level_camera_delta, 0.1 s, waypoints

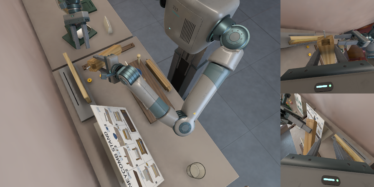R -299 751 628, 13 71 -70, -91 36 19, 54. L -213 761 533, -67 46 58, -10 -83 55, 54. Base. Camera 1178, 1 91 42, 100 -1 0

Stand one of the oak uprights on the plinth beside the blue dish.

R499500501501500500500 L527467541487517514490 B500501500
